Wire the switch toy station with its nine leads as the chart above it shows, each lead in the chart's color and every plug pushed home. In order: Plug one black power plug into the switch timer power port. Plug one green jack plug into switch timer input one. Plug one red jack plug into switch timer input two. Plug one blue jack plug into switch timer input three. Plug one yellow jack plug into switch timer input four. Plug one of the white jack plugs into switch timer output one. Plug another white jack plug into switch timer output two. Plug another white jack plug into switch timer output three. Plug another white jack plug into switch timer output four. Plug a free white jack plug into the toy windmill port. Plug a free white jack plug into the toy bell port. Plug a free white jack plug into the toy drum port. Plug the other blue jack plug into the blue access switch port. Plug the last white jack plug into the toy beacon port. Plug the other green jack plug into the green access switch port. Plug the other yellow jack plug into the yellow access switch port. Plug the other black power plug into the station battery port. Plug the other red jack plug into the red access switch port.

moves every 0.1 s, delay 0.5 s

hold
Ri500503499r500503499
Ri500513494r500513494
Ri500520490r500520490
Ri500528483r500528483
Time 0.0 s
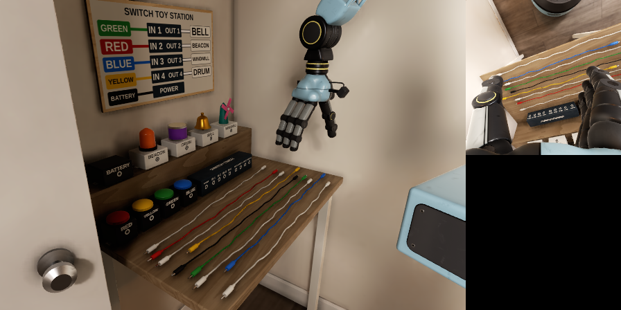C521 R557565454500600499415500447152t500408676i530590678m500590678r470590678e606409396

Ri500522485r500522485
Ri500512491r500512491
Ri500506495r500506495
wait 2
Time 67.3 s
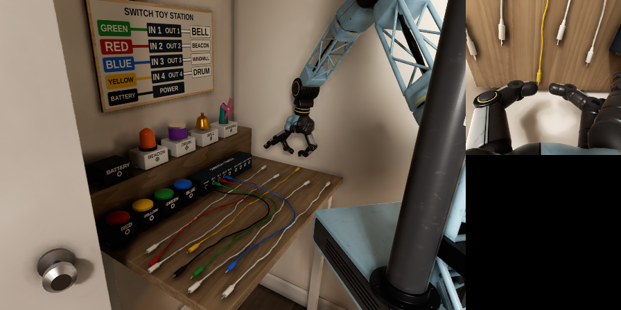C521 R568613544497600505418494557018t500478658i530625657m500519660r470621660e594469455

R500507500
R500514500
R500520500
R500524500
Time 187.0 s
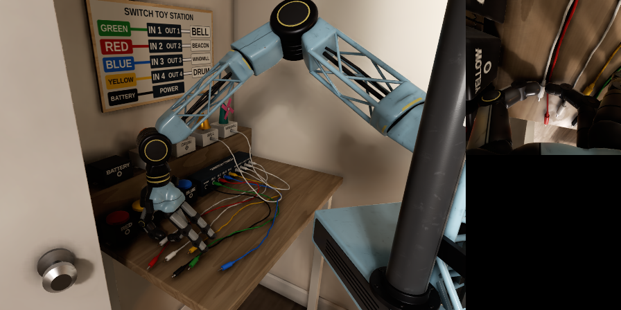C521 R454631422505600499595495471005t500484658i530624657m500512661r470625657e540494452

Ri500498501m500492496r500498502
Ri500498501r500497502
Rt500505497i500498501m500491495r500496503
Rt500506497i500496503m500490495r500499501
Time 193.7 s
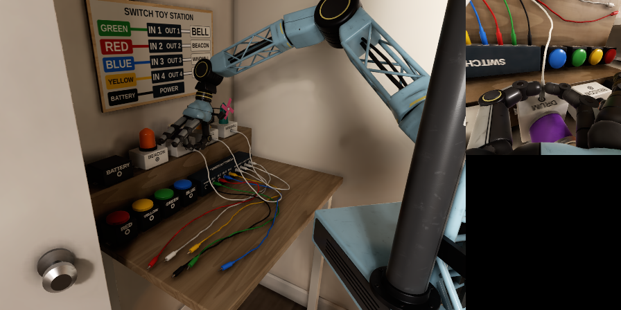C521 R465592500479593471446464424003t500485659i530626655m500511661r470626655e572487465

R492499506
R493499505
hold
R497499502
R498499501
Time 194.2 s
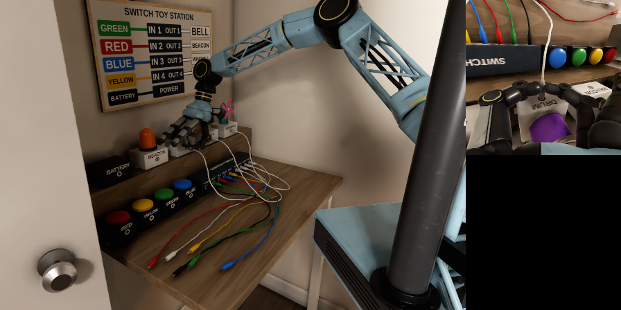C521 R464592500480593470446464424003t500485659i530626655m500511661r470626655e571488465

hold
hold
R499499500t500517488m500472479
R500499500t500506496m500489494
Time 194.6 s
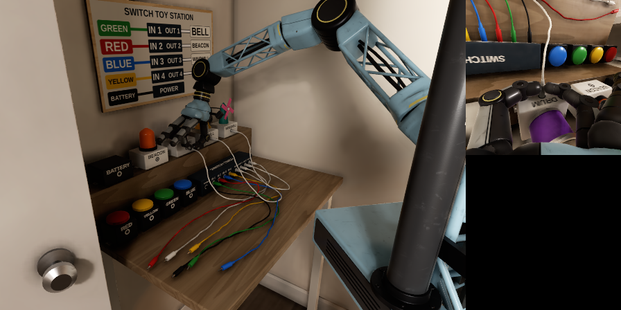C521 R463592501480593470446464424003t500485659i530626655m500511661r470626655e570489465

Rt500499500m500500501
Rm500501500
Rt500499500
Rt500499500m500502500
Rt500496500m500504500
Rt500493499i500500501m500508499
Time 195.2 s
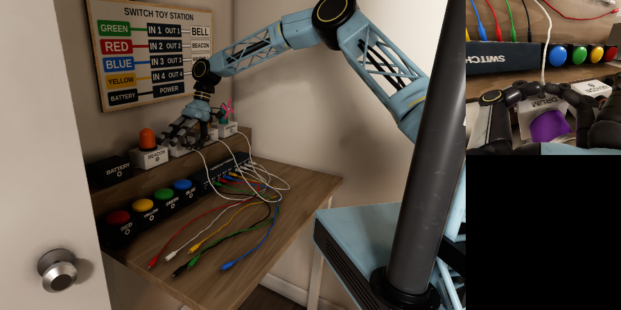C521 R463591501479593471446464424003t500484659i530626655m500511661r470626655e571488465

Rt500493499i500499501m500508499r500499501
Rt500497499m500505499
hold
Rt500501500
hold
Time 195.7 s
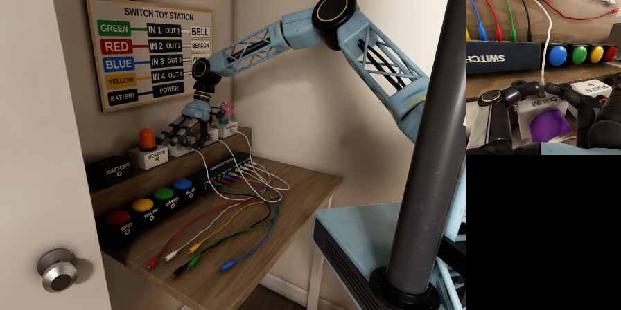C521 R463591501479593471446464424007t500483659i530626655m500513662r470626655e571488465

R502497500
R504494500501500499500
R508487499502499498500
R512482496503496498500
R518476490504490498500
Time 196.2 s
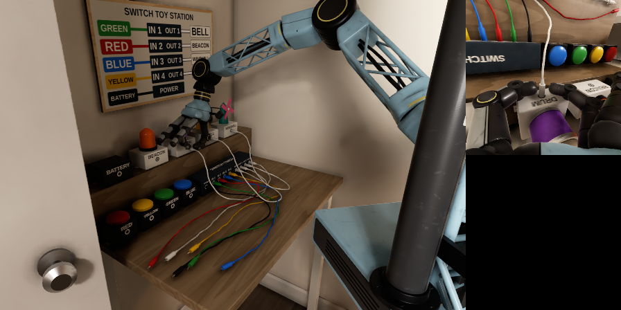C521 R463591501479593471446464424019t500478658i530625656m500520660r470625656e571488465

R523474482504485498500
R524482471504482497500
R522494463504482497500
R516507454503482498500
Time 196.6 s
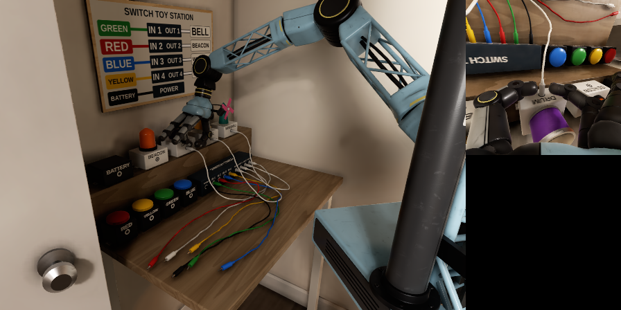C521 R466587500482594473447467422019t500478658i530625656m500520660r470625656e573484463

R513515450503483498500
R511520449503484498500
R510522448503485499500
R510522448503485500500
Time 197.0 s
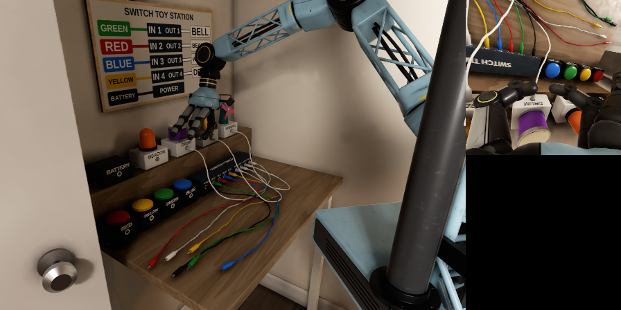C521 R475580490490596476466474410019t500478658i530625656m500520660r470625656e578474456

R511521449503485500500
R510520448503485499500
R510521448503485499500
R510522448503485500500
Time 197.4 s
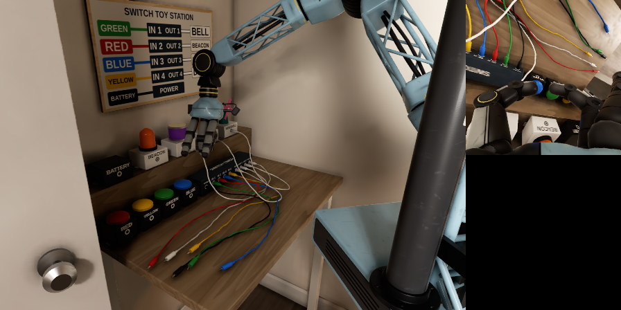C521 R480587469497598479487479403019t500478658i530625656m500520660r470625656e579467449

R511521449503485501500
R511521449503486501500
R510520450503487501500
R510520450503487501500
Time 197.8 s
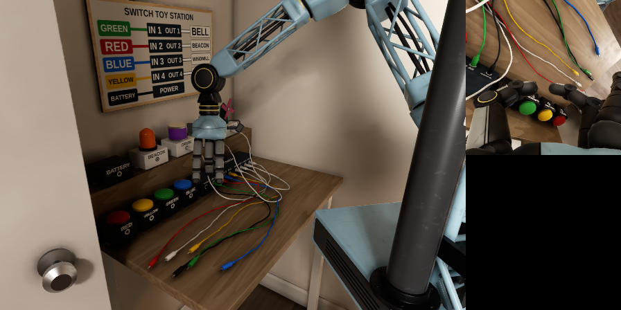C521 R484596448502599484508484402019t500478658i530625656m500520660r470625656e577463444

R510520451502487501500
R510520452502489501500
R509519454502490501500
R509518455502490501500
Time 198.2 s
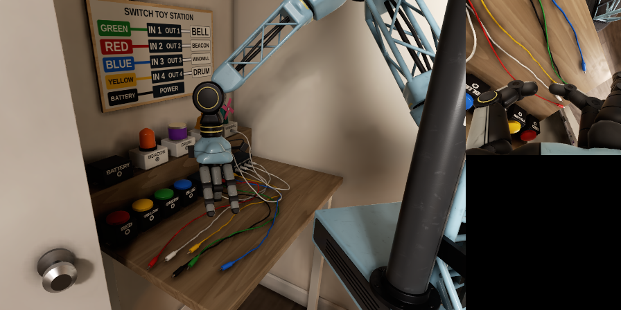C521 R488605427503599489528489405019t500478658i530625656m500520660r470625656e573460437

R509516459501491501500
R507512470500494501500
R504508481500496500500
R502504491500498500500
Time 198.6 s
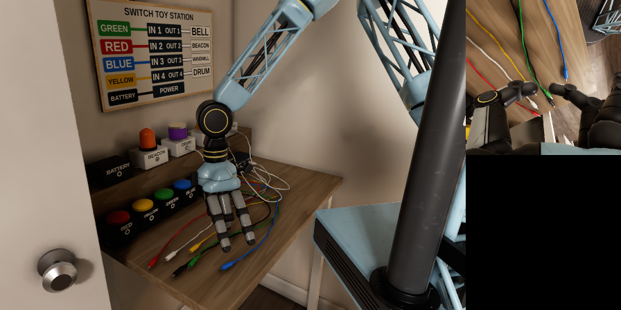C521 R492614408503600494544493410019t500478658i530625656m500520660r470625656e565458431

hold
hold
hold
R502503501500499500500
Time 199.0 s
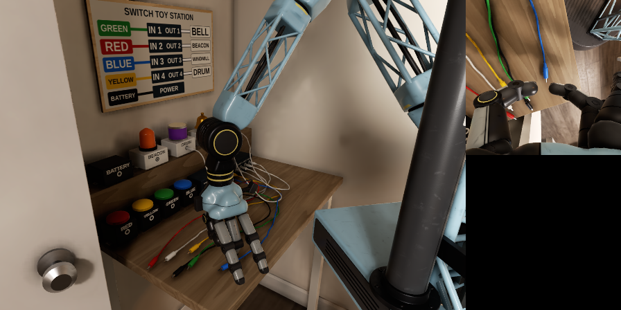C521 R495619395503600496552495415019t500478658i530625656m500520660r470625656e558458426

R505508502500497500500
R509515503500495500500
R511520504500494500500
R509521503500495500500
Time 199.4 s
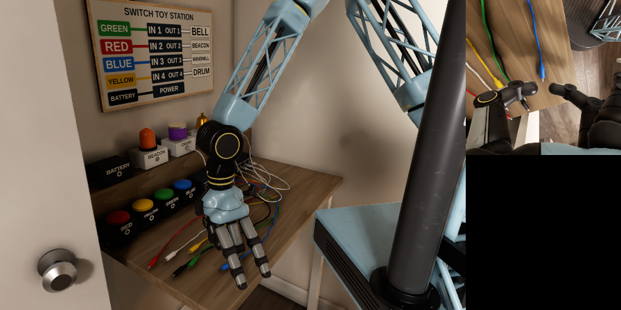C521 R495619394503600496553495415019t500478658i530625656m500520660r470625656e558458425

R505518502500497500500
R502512501
R501507500
hold
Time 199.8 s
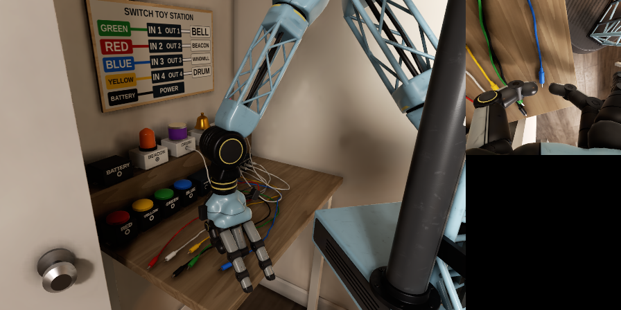C521 R498625395503600496558495419019t500478658i530625656m500520660r470625656e555460427

R500501500
R500500500
hold
Rt500502500m500498500
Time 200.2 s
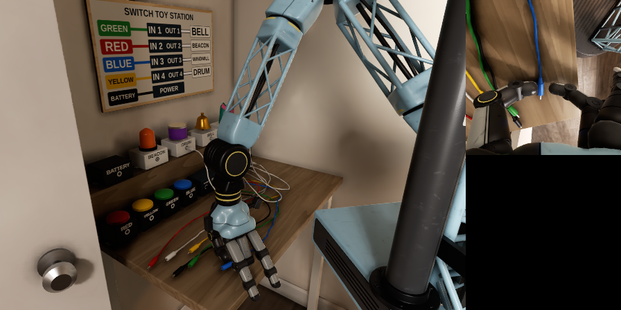C521 R500630396504600496560494420019t500478658i530625656m500520660r470625656e552463428

R500500500t500505500m500495500
Rm500495500
Rt500504500m500495500
Rt500503500m500495500
Rt500503500m500495500
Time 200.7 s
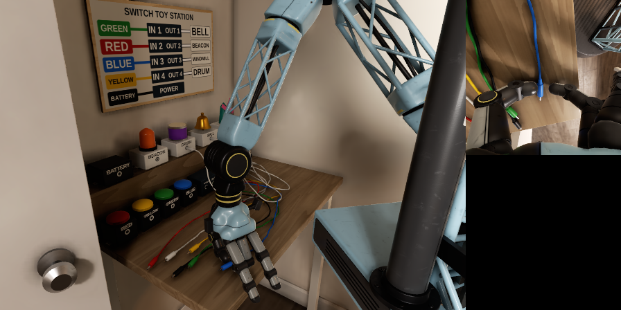C521 R500631396503600496560495420019t500478658i530625656m500520660r470625656e551463428

Rt500504500m500495500
Rt500499500i500500501m500499499
Rt500502498i500497503m500495496r500497503
Rt500503498i500496504m500493496r500496504
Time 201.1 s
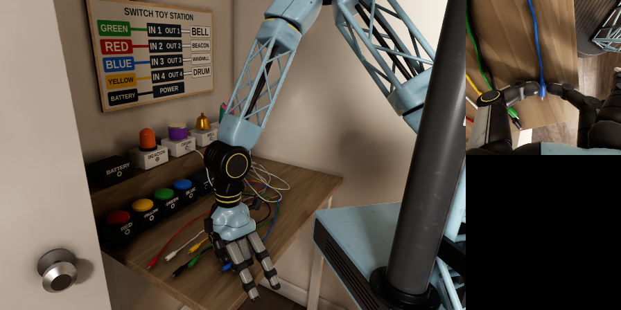C521 R500631396503600496560495420009t500482658i530625656m500515660r470625656e551463428

Rt500504498i500495504
Ri500496504
Rt500505498i500496503m500493497
Rt500505497i500497503m500492496r500498501
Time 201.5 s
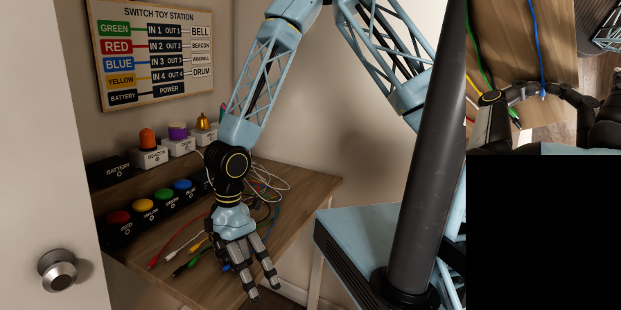C521 R500631396503600496560495420005t500484658i530625656m500512661r470625656e551463428

hold
Rt500506497i500498501m500491496r500498502
R500499500i500501499m500490495r500496503
R500497500t500507496i500501499m500489494r500495504
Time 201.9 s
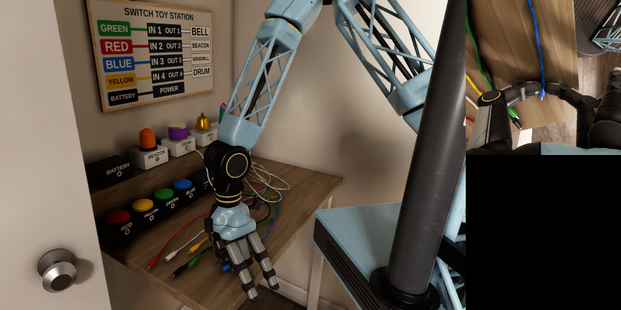C521 R500631396503600496560495420004t500484658i530620661m500511660r470622660e551463428

R500493500t500508496i500498502m500488494r500497502
R500487500500501500500t500508495m500488493r500497502
R500478502499506499500t500509495i500498501m500487493
R499470505497512498500i500502499m500486492
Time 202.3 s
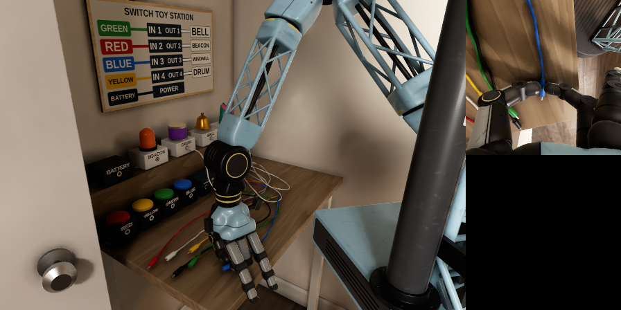C521 R500631396503600496560495420004t500484658i530616664m500511660r470620661e551463428

R497468514496516498500
R495470524495518498500t500510494i500504497m500485491r500498501
R493474532495519498500
R492477536495519498500t500511494i500501499m500483490r500498501
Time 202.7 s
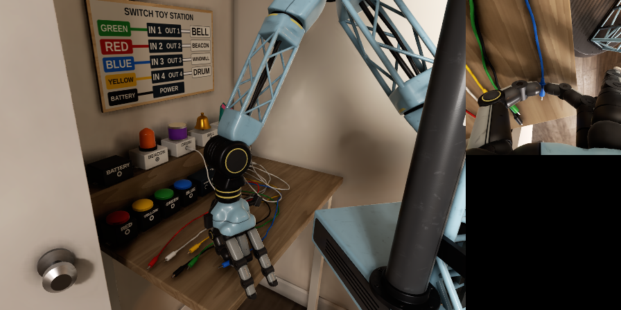C521 R499626396504600496557494418004t500484658i530615665m500511661r470614665e555461428

R490483538495519498500
R490488538495519499500t500512493m500482489r500499501
R490493539495519499500t500512492i500498501m500481488r500498501
R490496539495519499500i500497502
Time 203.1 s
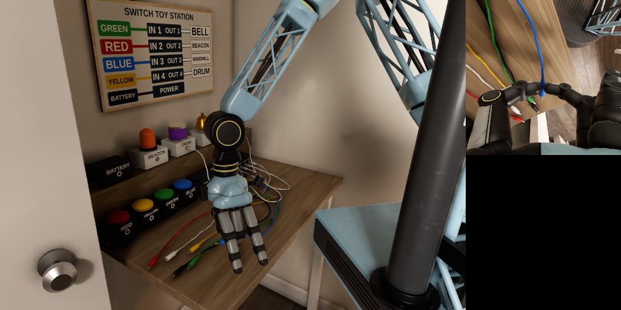C521 R498613404504599489536488407004t500484658i530617664m500511661r470612667e568457431

R489500539495519500500t500513492i500496503m500480487r500498501
R490504539495519500500t500513491i500495503m500479486r500499501
R490505539495519501500
R489507539495518501500t500514490i500496502m500478485r500498501
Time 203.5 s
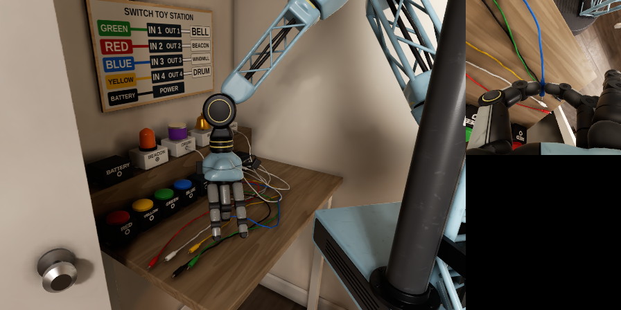C521 R494608419502598481510481402004t500484658i530616664m500511661r470611667e575459438

R490508539496519502500t500515490i500497502m500477485r500498501
R489509539496519502500
R489510539496519503500i500497502m500476484r500499501
R488512539496518503500
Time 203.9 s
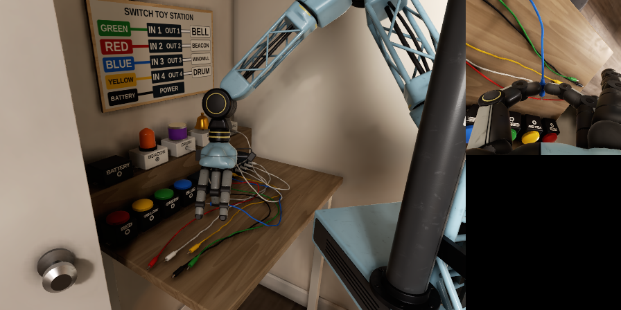C521 R489608435496596474483473405004t500484658i530610668m500511661r470609669e578465446

R487516535497515502500t500516489i500498501m500475482r500498501
R486519530498512502500
R485521521499507502500t500517488i500498501m500474481r500498501
R488520513t500518488m500472480
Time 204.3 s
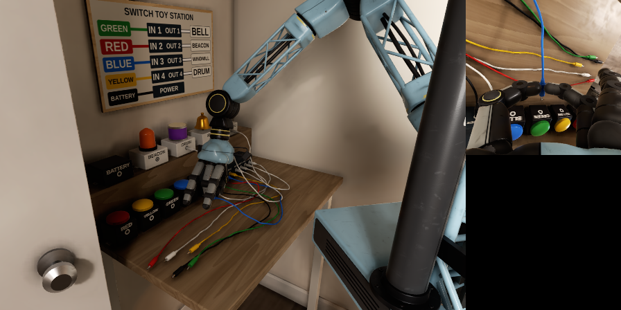C521 R485611449488595470462468413004t500484659i530608670m500511661r470607670e580470453

R491516506
R494510503t500519487i500498501m500471478r500498501
R497504502
R499501501t500520486i500498501m500469477r500498502
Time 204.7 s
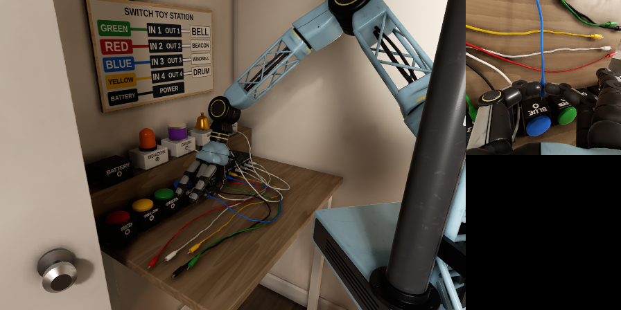C521 R478619463479593469446462425004t500484659i530605671m500511661r470605671e579481462

hold
Rt500521486i500498501m500468476r500498501
Rt500522485i500508495m500468475r500508495
Ri500519487r500522485
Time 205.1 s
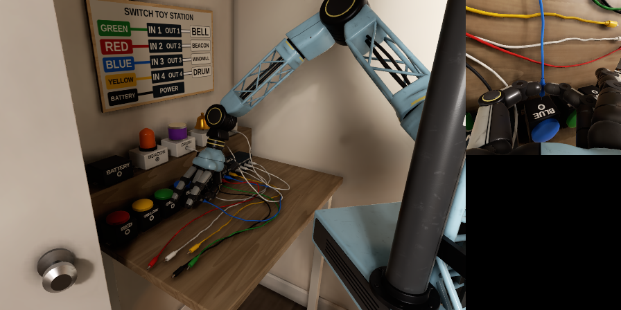C521 R476624465478593469446462425003t500484659i530604672m500511661r470603672e576485465

Ri500520486r500521485
Ri500515489r500515488
Ri500509493
hold
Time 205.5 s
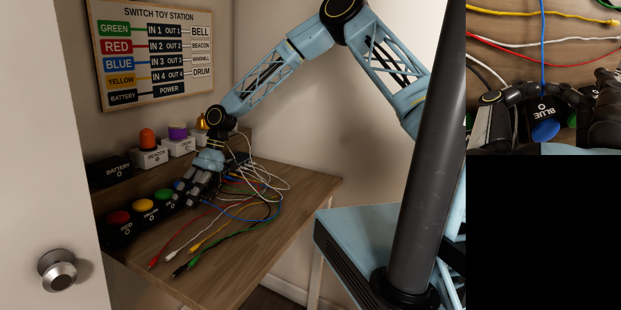C521 R475624465478593469446462424003t500484659i530602672m500511661r470602673e576485465

hold
hold
hold
hold
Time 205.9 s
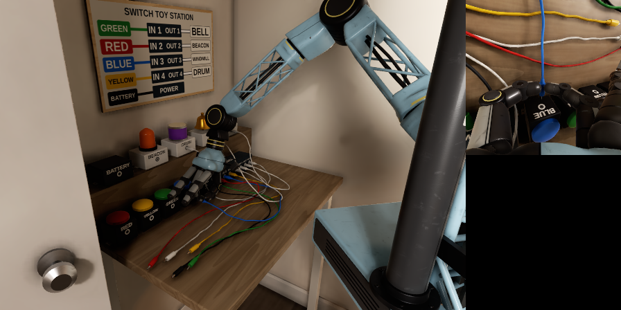C521 R475624465478593469446462424003t500484659i530625657m500511661r470623658e576485465

R499499501
R498499502
R495499503
R493499504
R492499505
R493499505
R494500504
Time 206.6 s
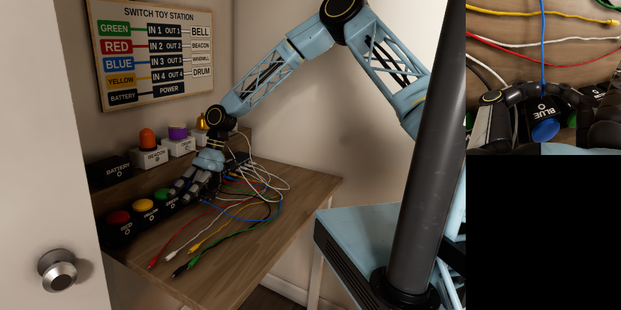C521 R475624466478593469446462424003t500484659i530627655m500511661r470625656e576485465

R495500503
R496500503
R497500503
hold
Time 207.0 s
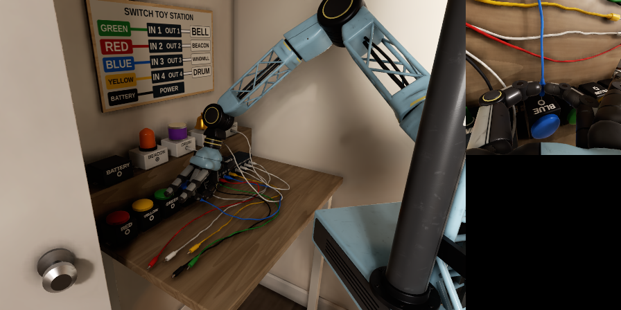C521 R472624467478593469446462424003t500484659i530627655m500511661r470625656e574486465

hold
hold
hold
R497499502
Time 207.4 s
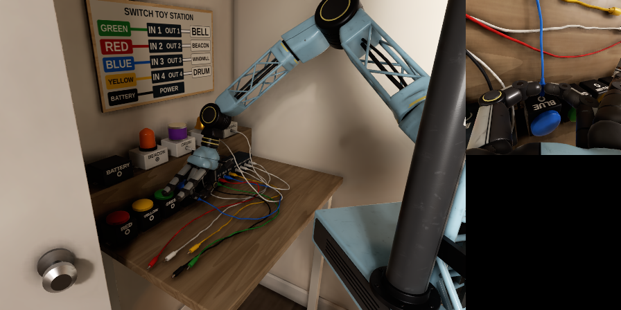C521 R471624468478593469446462424003t500484659i530627655m500511661r470625656e573487466

R494499504
R492499505
R492499506
R492499506
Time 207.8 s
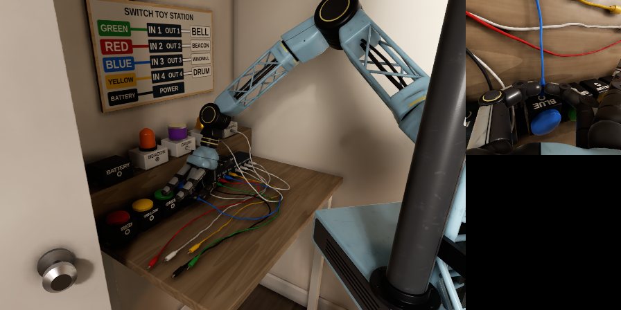C521 R470624469478593469446462424003t500484659i530627655m500511661r470625656e573488466

hold
R497499503
R498499502
R498499501
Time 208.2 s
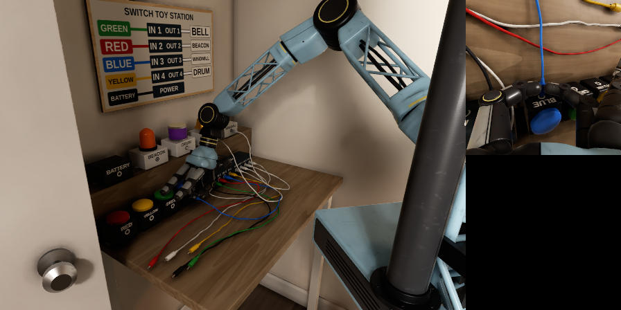C521 R469624470478593469446462424003t500484659i530627655m500511661r470625656e572488466

hold
hold
R499499501t500501498i500498502m500503499r500499500
R500499500t500497498m500507498
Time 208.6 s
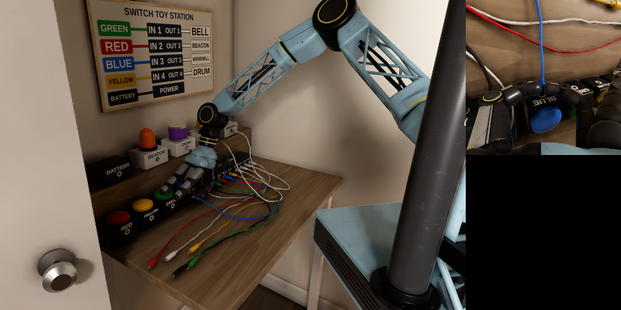C521 R469624470478593469446462424003t500484659i530627655m500511661r470625656e572489466

Rt500493498m500512498r500501499
Rt500492498r500505496
R499499499t500495500m500504501r500505496
R499499499r500502498
R499499498t500500501m500498501
hold
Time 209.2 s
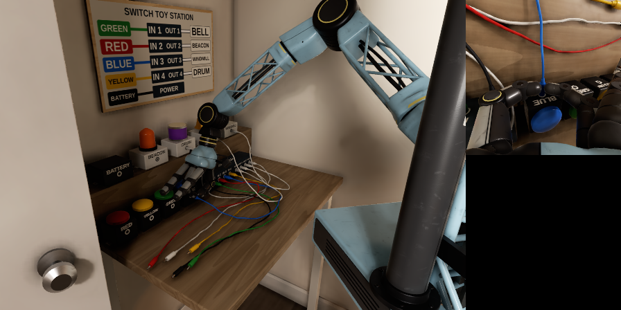C521 R469624470478593469446462424005t500484658i530625656m500512660r470622660e572488466

Rr500502498
Rr500503497
hold
hold
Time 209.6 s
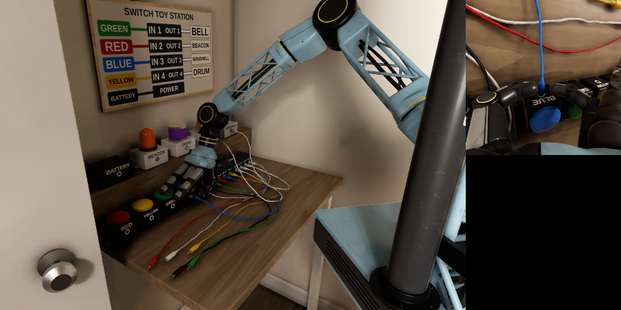C521 R469623470478593469446462424020t500477657i530625657m500521660r470625657e572488466

R501497500
R503494500501500499500
R508487499502499498500
R512482497503497498500
R518477491504491498500
R521475484504485497500
R517477479504482497500
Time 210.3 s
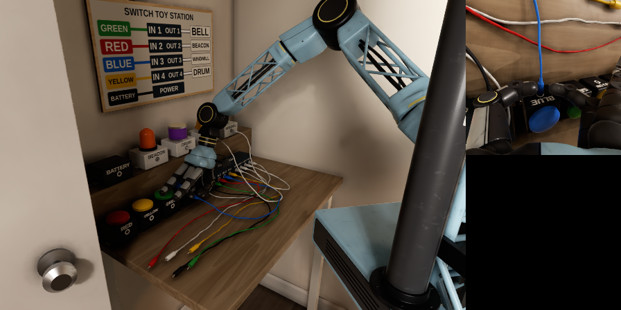C521 R469623469478593469446462424018t500478658i530625657m500520660r470622659e572487465

R510483476503481498500
R503490474503481498500
R497494472503481498500
R493497471503481498500
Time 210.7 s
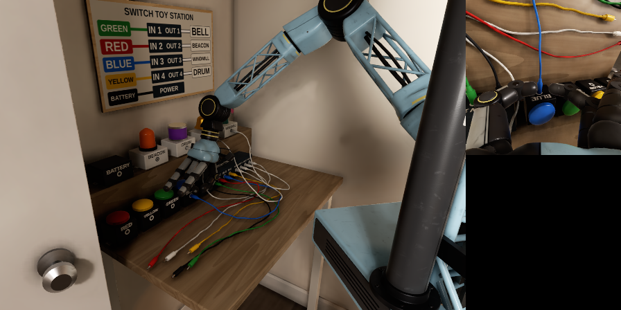C521 R474615467483595473452468418018t500478658i530625657m500520660r470622659e575478459

R490499470503481499500
R490500471503481499500
R490500470504481500500
R490500471504481500500
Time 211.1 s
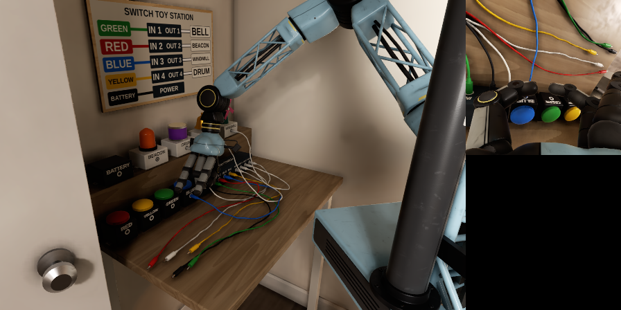C521 R478609459491596474472472408018t500478658i530625657m500520660r470622659e576474455

R490499470503481500500
R489500470503482500500
R490501470503482501500
R490501469504481502500
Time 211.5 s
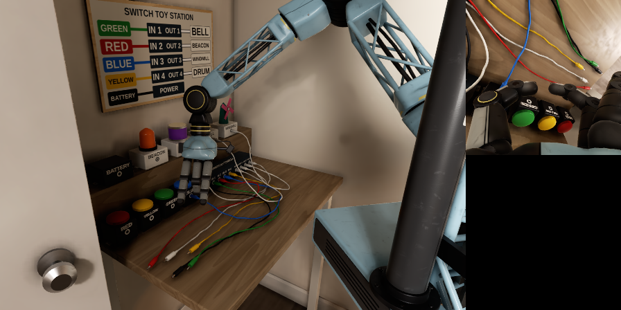C521 R475608445500598478501478402018t500478658i530625657m500520660r470622659e567473451

R490502469504481502500
R489503468503481501500
R489506468503482501500
R489509467503482502500
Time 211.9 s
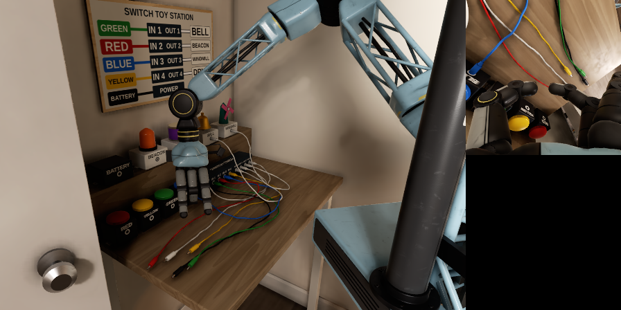C521 R470609433505598483527483405018t500478658i530625657m500520660r470622659e560473447

R489512465503482503500
R489516465502482503500
R490519466502483502500
R492516474501487502500
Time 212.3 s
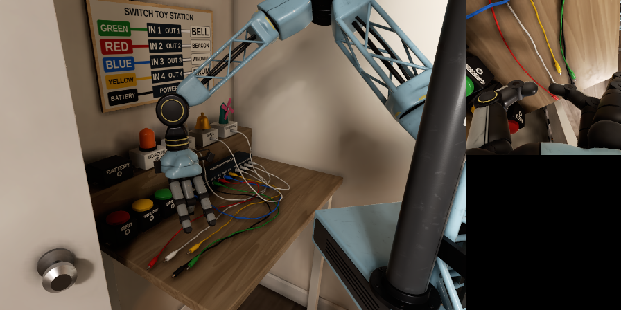C521 R467609422506599489549487414018t500478658i530625657m500520660r470622659e555473444

R495510483501492501500
R498504493
hold
hold
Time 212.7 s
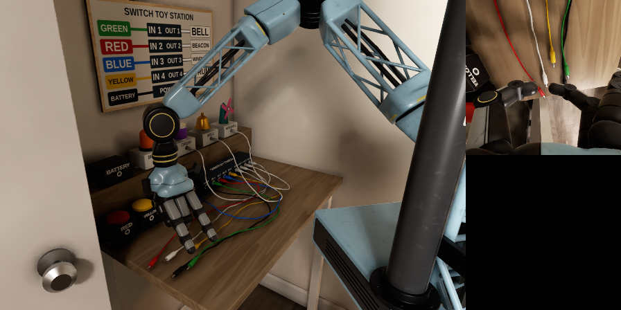C521 R461615407505600495572493431018t500478658i530625657m500520660r470622659e544477439

hold
hold
R501502501500499501500
R502505504500498501500
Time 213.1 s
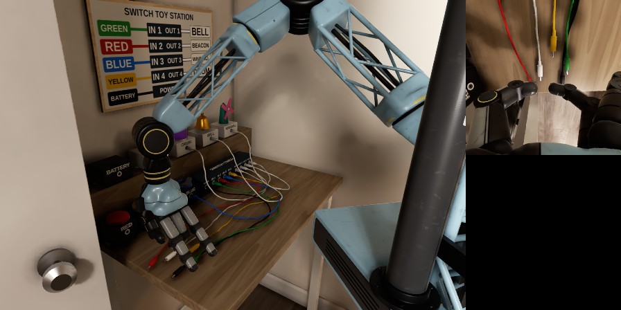C521 R459619401505600497579494439018t500478658i530625657m500520660r470622659e540478438

R504510507500497500500
R505514510500496500500
R506517511500495500500
R506517511500495500500
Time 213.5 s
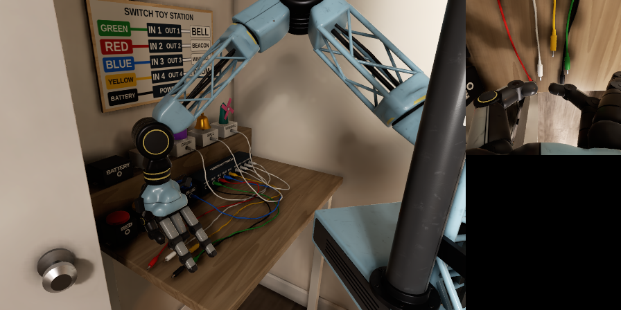C521 R459620401504600497579495439018t500478658i530625657m500520660r470622659e540478438

R504516507
R502513503
R501509500
R500505500
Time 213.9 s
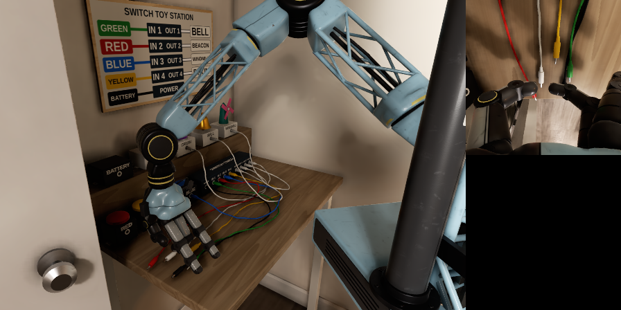C521 R461624404504600497582495442018t500478658i530625657m500520660r470622659e540480440

hold
hold
hold
hold
